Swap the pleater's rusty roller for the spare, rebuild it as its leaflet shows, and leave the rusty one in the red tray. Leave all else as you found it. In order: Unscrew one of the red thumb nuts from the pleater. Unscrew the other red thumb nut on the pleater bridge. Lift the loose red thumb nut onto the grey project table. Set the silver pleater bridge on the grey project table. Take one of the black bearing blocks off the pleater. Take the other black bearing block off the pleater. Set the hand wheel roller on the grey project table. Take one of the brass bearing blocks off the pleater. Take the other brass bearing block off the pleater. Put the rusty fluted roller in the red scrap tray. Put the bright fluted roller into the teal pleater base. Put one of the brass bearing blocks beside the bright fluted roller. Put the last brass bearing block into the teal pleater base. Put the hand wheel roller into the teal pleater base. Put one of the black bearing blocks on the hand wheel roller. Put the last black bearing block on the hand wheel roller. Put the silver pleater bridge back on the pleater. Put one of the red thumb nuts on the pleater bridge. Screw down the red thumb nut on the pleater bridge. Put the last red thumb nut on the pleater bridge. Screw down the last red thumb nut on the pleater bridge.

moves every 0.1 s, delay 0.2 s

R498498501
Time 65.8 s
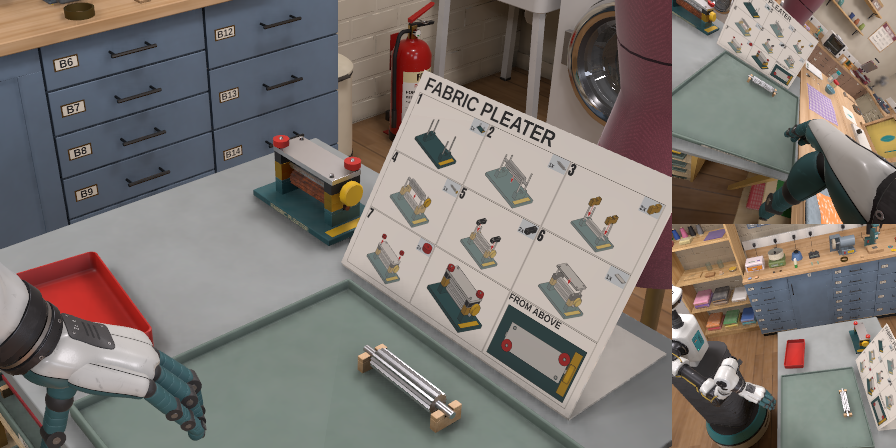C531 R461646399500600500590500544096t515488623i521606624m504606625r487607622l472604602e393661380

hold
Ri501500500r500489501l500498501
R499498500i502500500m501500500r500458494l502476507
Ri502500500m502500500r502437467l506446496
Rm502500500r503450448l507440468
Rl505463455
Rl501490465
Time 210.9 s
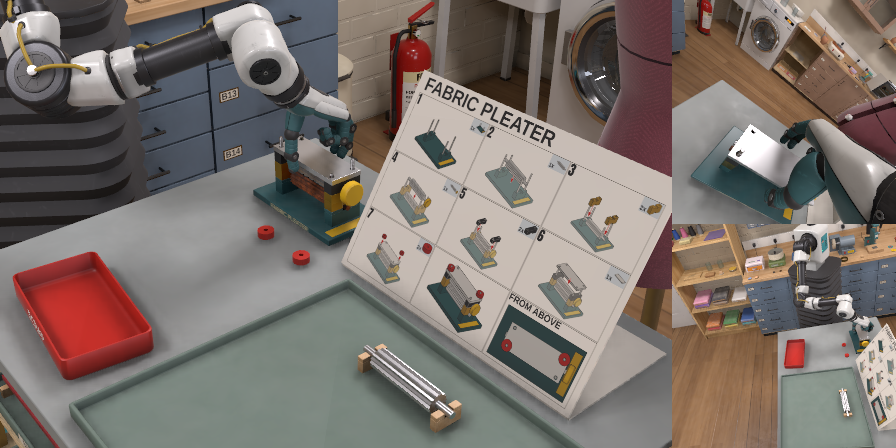C531 R498673579500600500578500563070t515504624i524589625m506589625r490541566l478539560e402637569

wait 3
R499499500
hold
hold
R498498501t500503500i500497500m500498500
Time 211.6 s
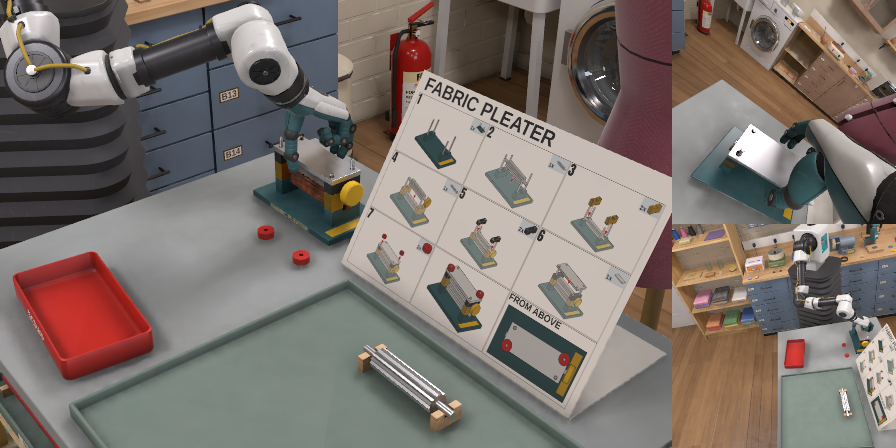C531 R497674579500600500578500563070t515504624i524589625m506589625r490541566l478539560e402637569

Rt500513500i500487500m500488500
Ri500487500m500488500
Rt500512500i500488500m500488500
R499499501t501504500i499497500m500498499
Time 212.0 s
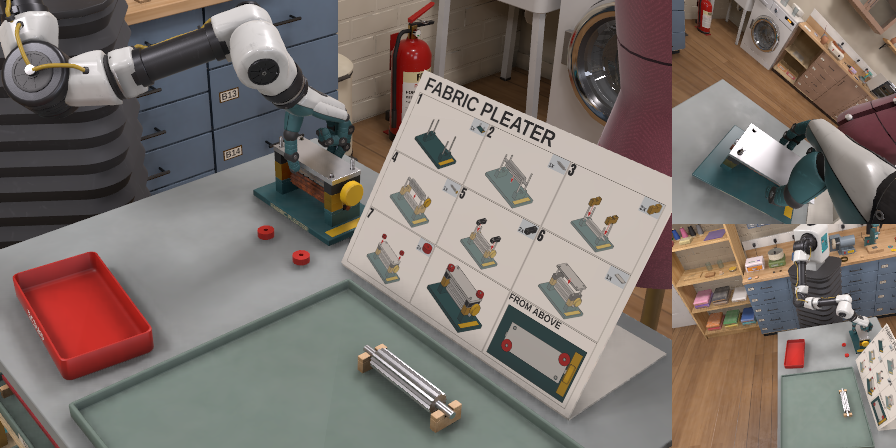C531 R497673579500600500578500563053t515513624i524581625m506581626r490541566l478539560e401637568

Rt502519497i499492499m500492497r500500498l501501498
Rt503533492i498485497m499486495r500500497
Rt503536491i498482497m499483496l501500497
Rt503537490i498479496m499480495r500500497l501500497
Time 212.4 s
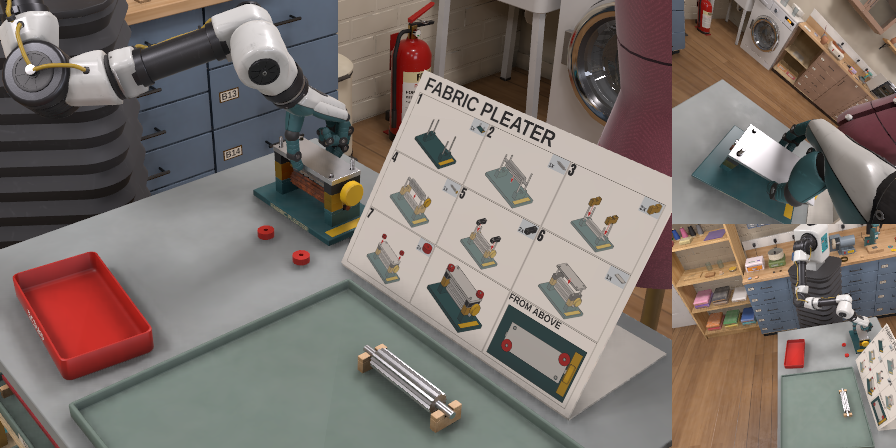C531 R497674579500600500578500563051t515514624i524580625m506580625r490541565l479539559e401637568

Rr500500497
R499498501l500500498
R499495501r500500497l500500498
R499491501
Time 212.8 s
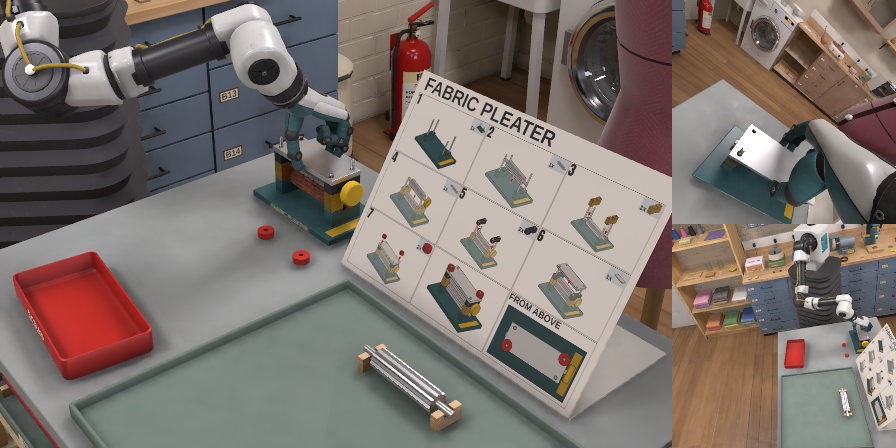C531 R497673579500600500578500563050t515515624i523580625m506580625r490540561l479539555e401637568

R499488501r500501497l500501498
R499487501
R499487501
R499487500t503537489r500501498l500501499
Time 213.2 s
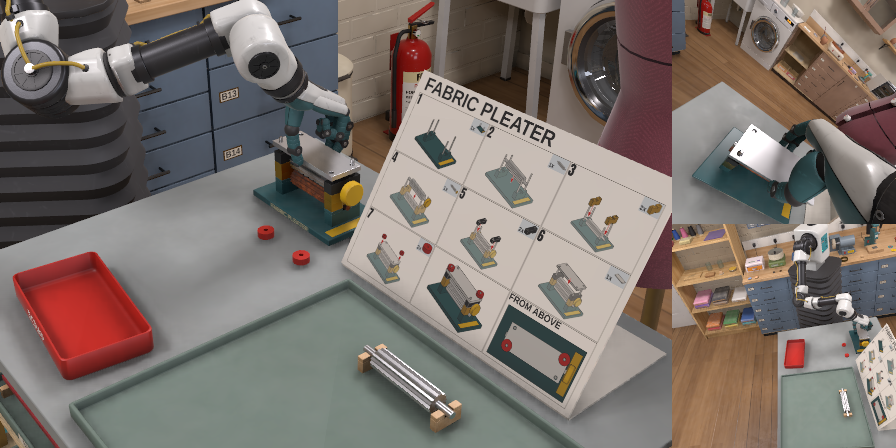C531 R497671579500600500578500563050t515515624i523580625m506580625r490541558l479540553e401636568

R499486501
R499485501
R499489501
R499494501
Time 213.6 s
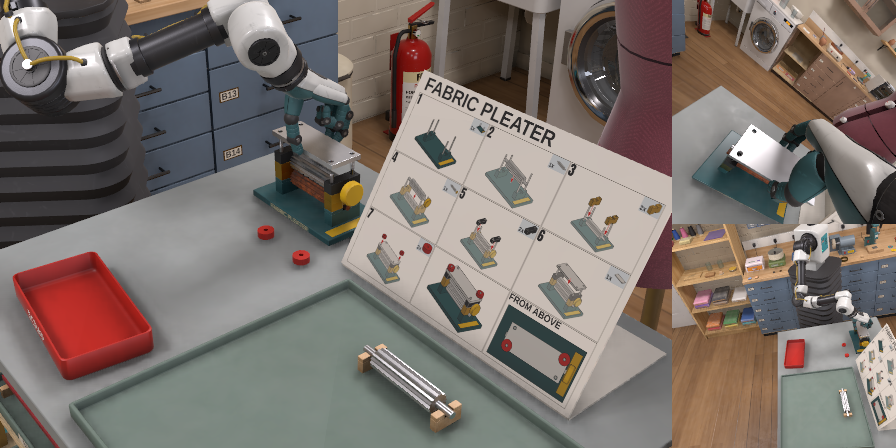C531 R497665579500600500578500563050t514515624i523580625m506580625r490542556l478541552e402633565

hold
hold
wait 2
R496494493
R491491482
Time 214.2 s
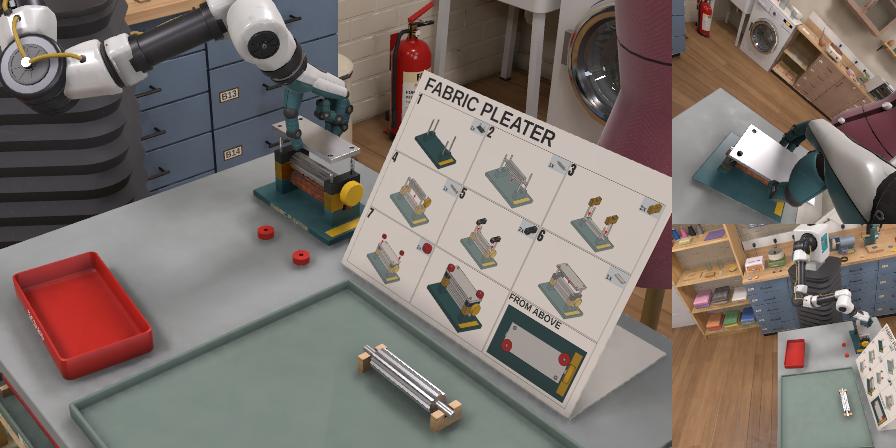C531 R497664579500600500578500563050t514515624i523580625m506580625r490542556l478541552e402633565

R485493468
R482497459
R481499457
R483502461
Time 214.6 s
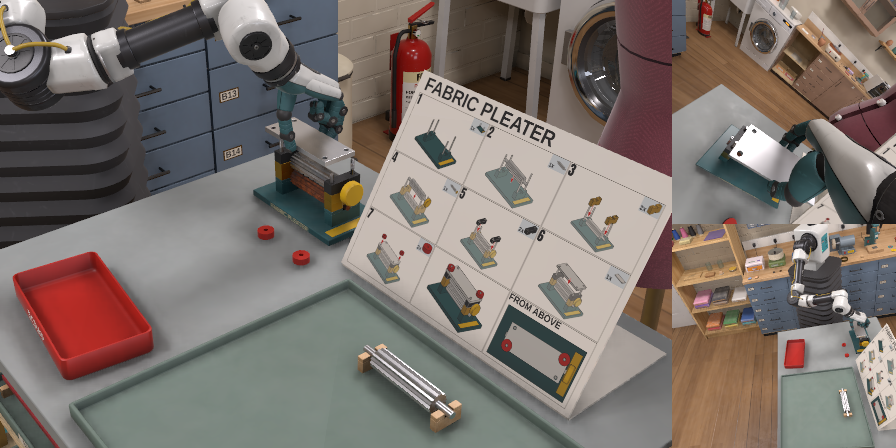C531 R494663571500600500578500563050t514515624i523580625m506580625r490542556l478541552e398626556

R487515472
R491530482
R494541489
R496544492
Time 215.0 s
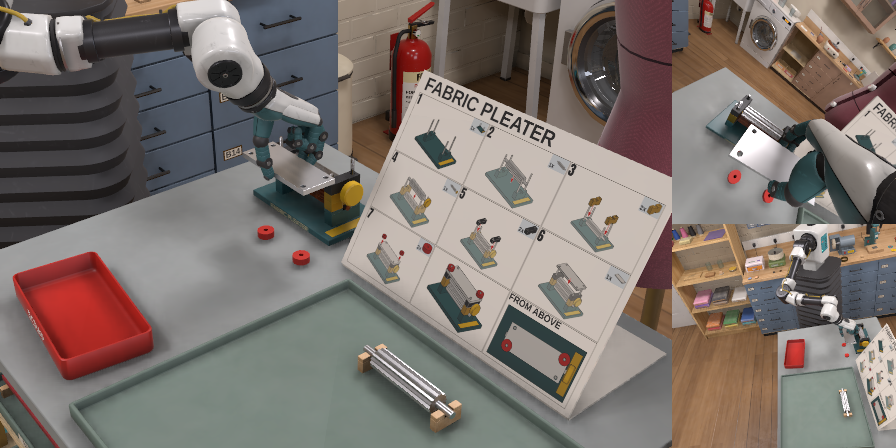C531 R487668554500600500578500563050t514515624i523580625m506580625r490542556l478541552e390614547

R498540496
R499533499
R499522501
R499512502
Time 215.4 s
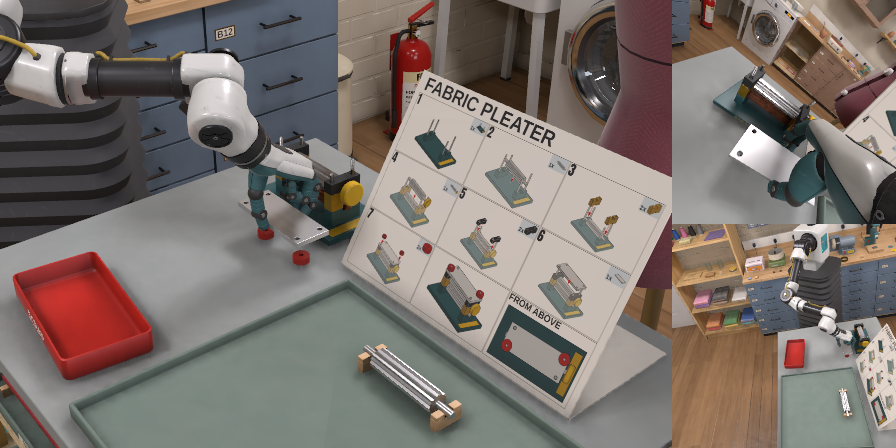C531 R486686550500600501578500563050t514515624i523580625m506580625r490542556l478541552e393625555

R499504501
R500501501t502528494i499484498m500485497r500501500l500501499
Rt500510499i500495500m500495499l500501500
Rt500499500i500501500m500501500r500499500l500500501
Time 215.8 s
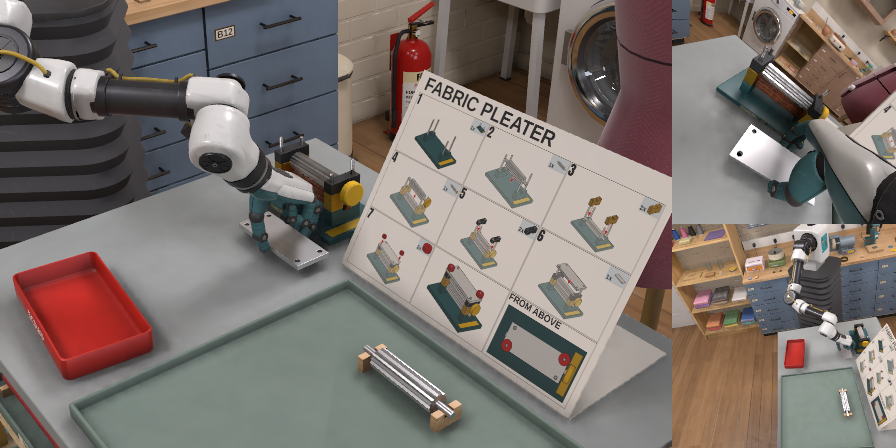C531 R485692550500600500578500563050t514515624i523580625m506580625r490542556l478541551e394628557

Rt500497500i500503500m500503500r500499500l500499501
Rt500496500i500505500m500505500
Rt500489500i500511500m500511500r500500503l500500501
R499498501t501492500i500507500m500507500r500499504l501498505
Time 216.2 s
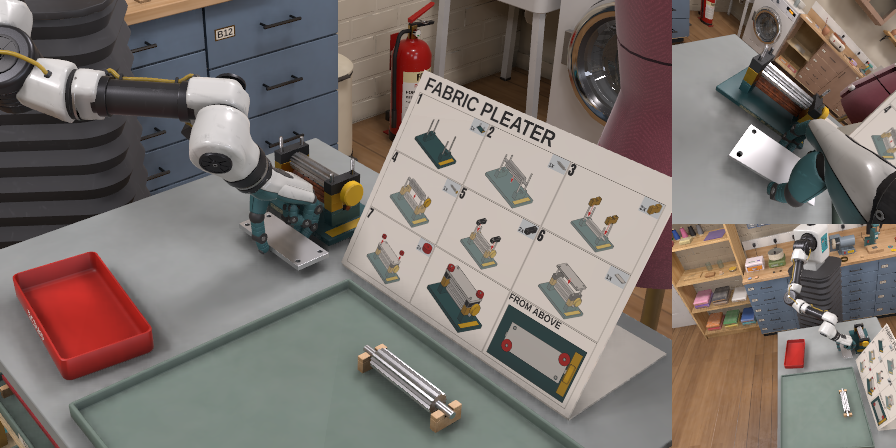C531 R486692550500600500578500563055t514512625i524581626m506582625r490542556l478541552e394628557

Rt501496500i500502500m500502500r500499507l501499504
R499496501
R500488501t500501500r500500504l500500502
R500477501i500501500m501500500l501499503
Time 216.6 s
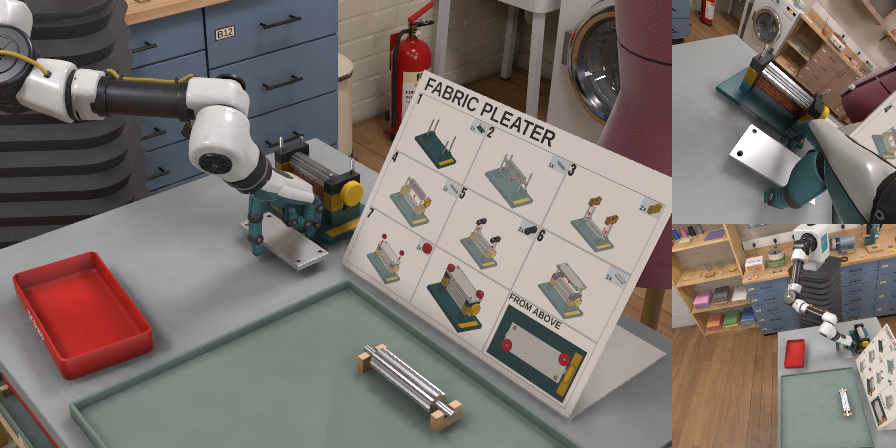C531 R485692550500600500578500563071t515504625i524590626m506590625r490541561l478540556e394628557

R501463502i500501500m500501500r500500502
R503454504499501499500l500500502
R505452505l500500501
R506455507499502499500
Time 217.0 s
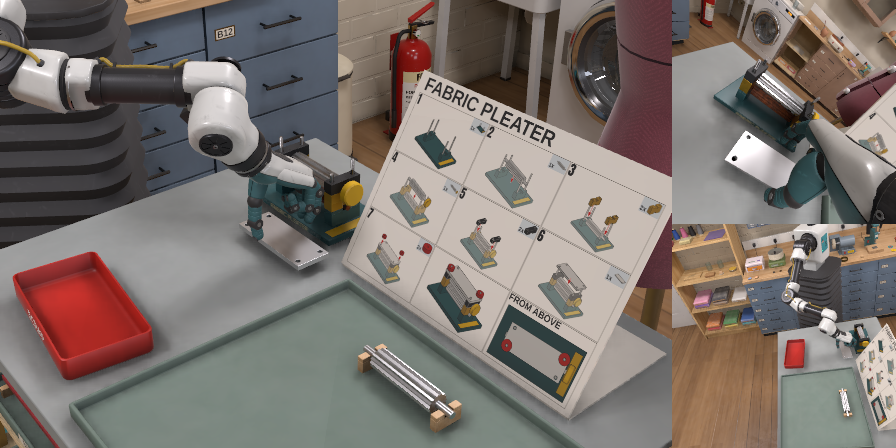C531 R486680550500600500578500563070t515505625i524590626m506589626r491540565l479539559e391619550

R511467509498503498500
R516481513497504497500
R524491519496506496500
R531496524495507494500
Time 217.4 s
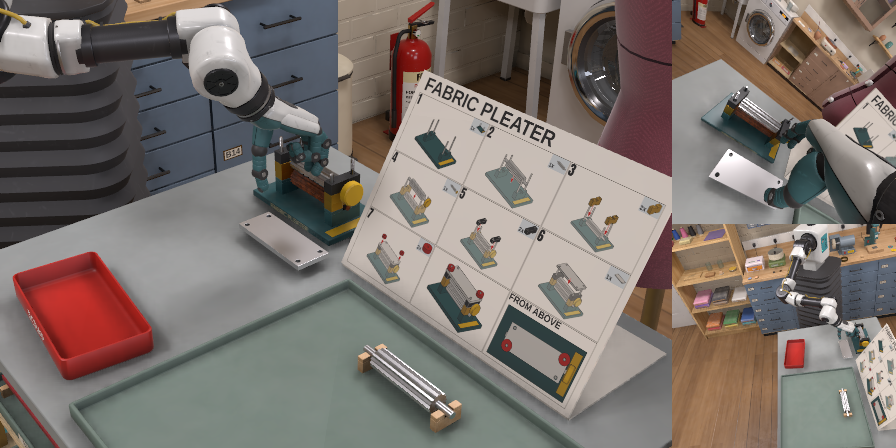C531 R489665553502600497580500560070t515505625i524590626m506590626r490540566l479539560e391612546

R531498525494507494500
R527499522494507495500
R519504516495505497500
R512511511497503498500
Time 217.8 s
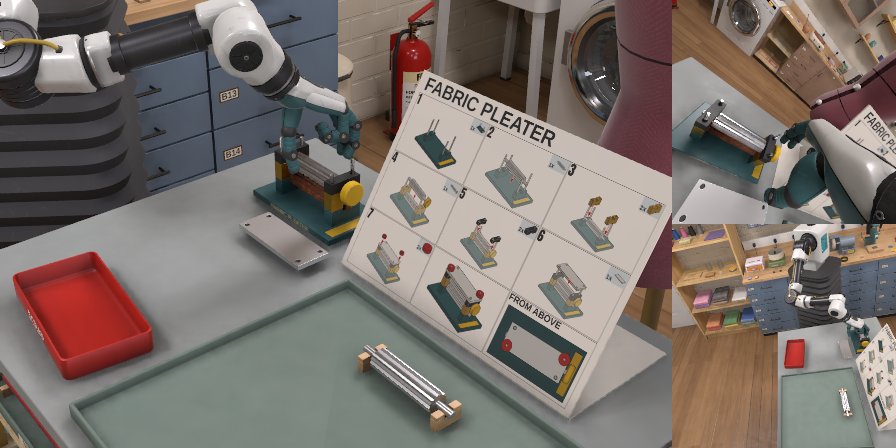C531 R501663561509599490585497553070t515505625i524590626m506590626r490540566l479539560e398627558

R505520505
R501527502
R499524501
R499515501
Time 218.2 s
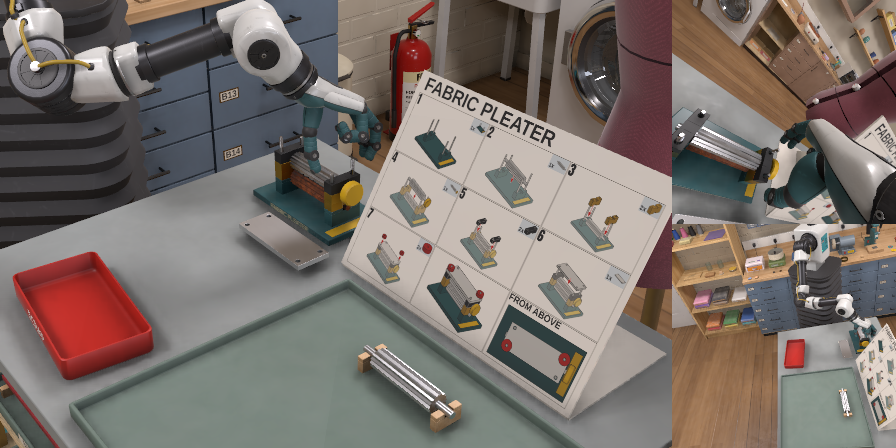C531 R507668566512598486588497548070t515505625i524590626m506590626r490540566l479539560e404636569

R499506502
R499501501
hold
hold
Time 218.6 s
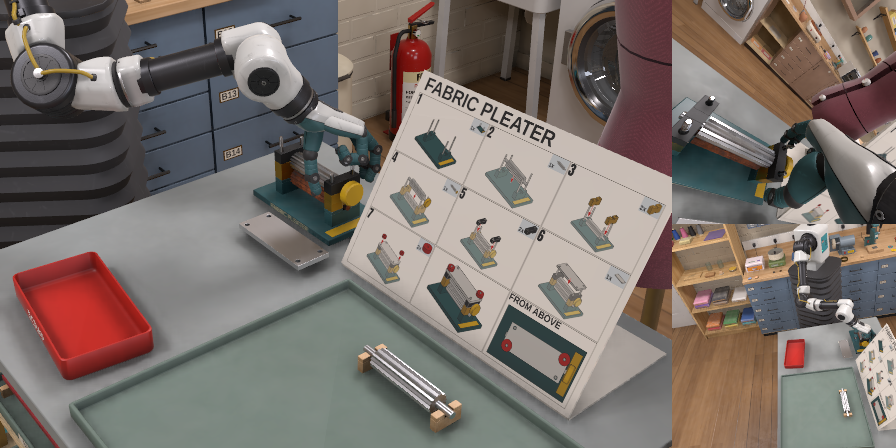C531 R507676566512598485588497548070t515505625i524590626m506590626r490540566l479539560e403638572

hold
R500498501t500511500i500490500m500488500
hold
R500498501t500510500i500490500m500489500
Rt500503500i500502500
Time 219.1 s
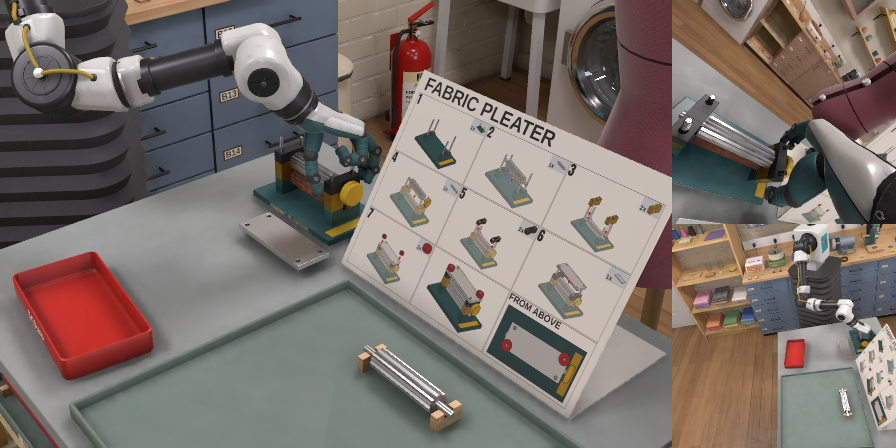C531 R507676566512598485588497548055t515512625i524583626m506580626r490540566l479539560e403638572

Rt500503499i500498499m500498499
Rt501517497i499490499m500492498r500500498l500500498
Rt502529493i498482498m500487496r500500497
Rt503532491i498481497m500487495l501500497
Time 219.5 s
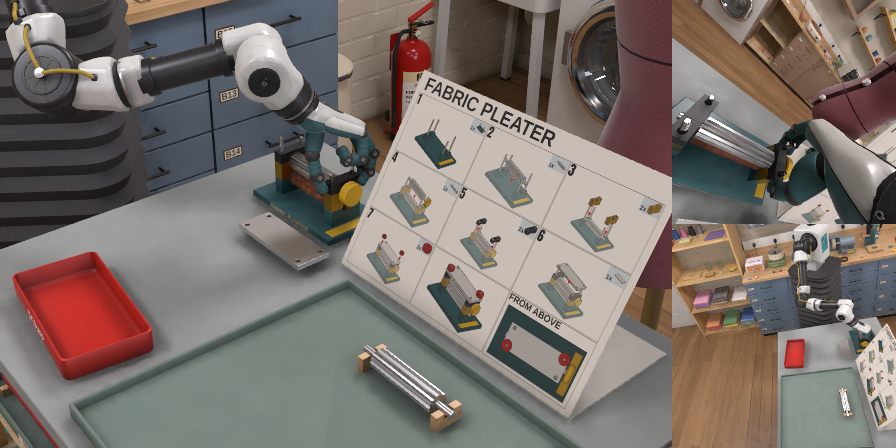C531 R507676566512598485588497548047t515516624i524583625m506574625r491540565l479539559e403638572

Rt504530492i498477496m500487496r500500497
Rt503525495i499482498m500490498r499500497l501501497
Rt503521496i499484498m500493499
Rt503515498i499488499m500496500r500500497l500500498
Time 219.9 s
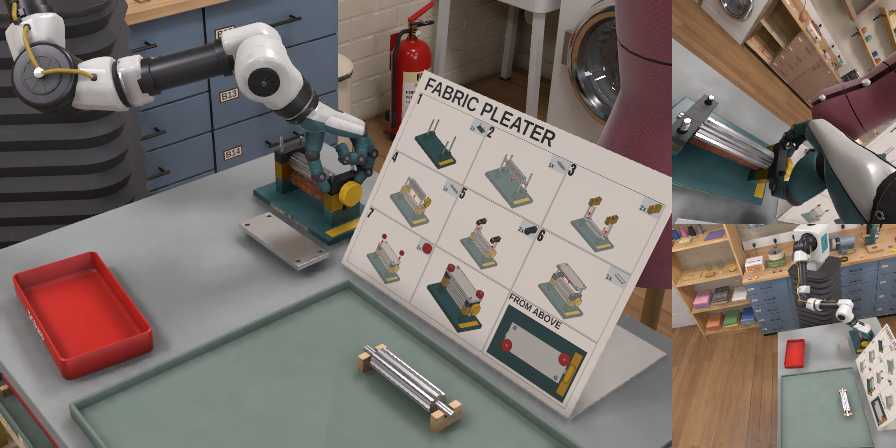C531 R507676566512598485587496548044t514518624i524582625m506571624r491540562l479539556e403638572

Rt503511498i498490499m500498499l500500498
R499494501t503506499i499492499m500501500r500501497l500500498
R499486501t502505499i499493499l500501498
R499477501t501504500i499493500r499502499l500501499
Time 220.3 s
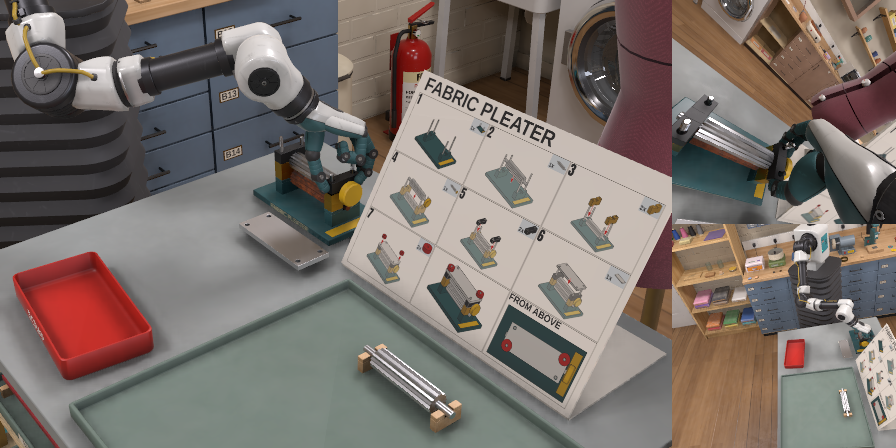C531 R507676566512598485587497548045t515517624i524582625m507571624r490540559l479540553e403638572

R499472501t501508500i499491500m500499500
R499473501t501512498i499489499m500497499l500501500
R500478501t501515498i499488499m500496499r500501499l500501499
R500485501t501513498i499489499
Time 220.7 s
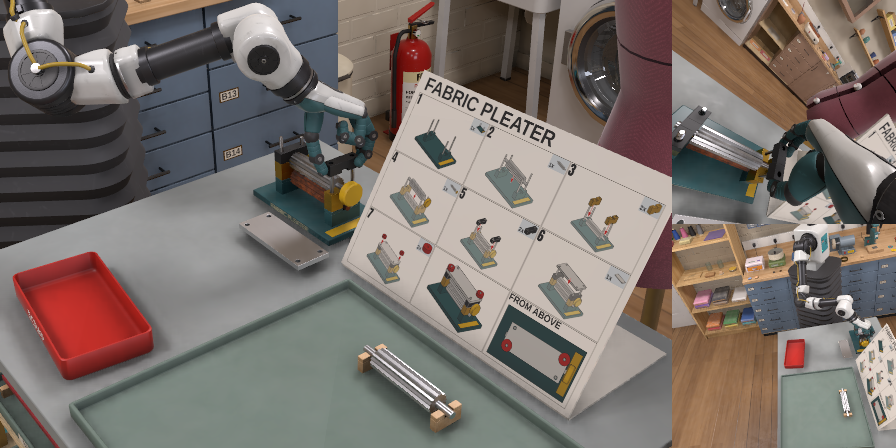C531 R507666566512598485588497548045t516516624i524582626m507570624r490542557l478541552e404635568

Rt502511499i499490499m499500500
Rt502508499i499491499m500502500
Rt502506499i499492499m500503501
Rt501505500i499493500
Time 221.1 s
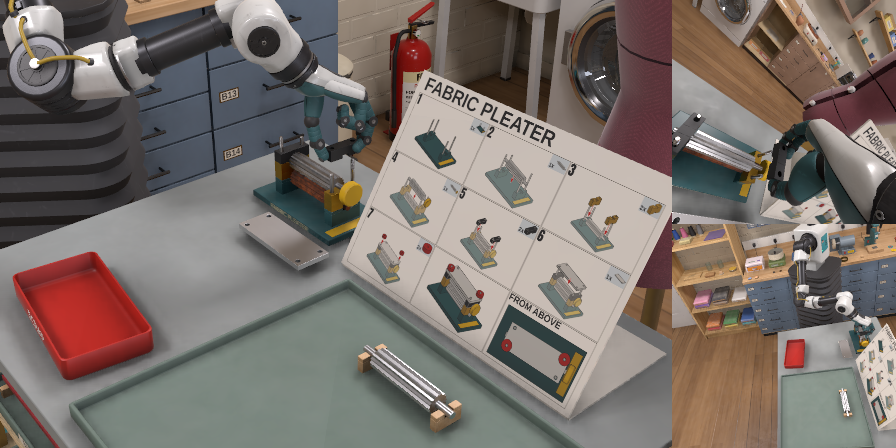C531 R507662565512598485588497548044t515517624i524582626m506568624r490543556l478542551e404634567

Rr500500501l501500501
Rt501509499i499492499
Rt501510499m500499500r500500499
Rt501511499i499491499l500500499
R500497503500503500500t501510499
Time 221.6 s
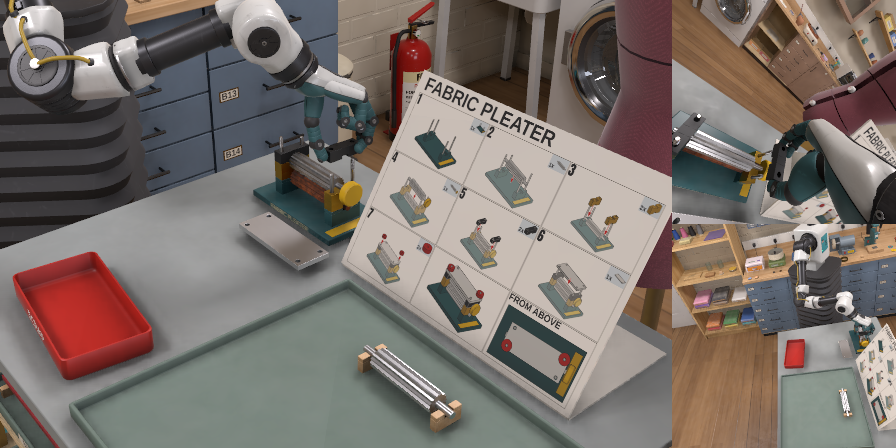C531 R507663566512598485588497548046t516515625i524582626m506571624r490543557l479542552e404634567

R503495505500507500500t501509499i499492500
R507494508499513500500t501507499
R512495512499521500500t501506499i499493499m500501500r500500501l500500501
R516497515500529500500
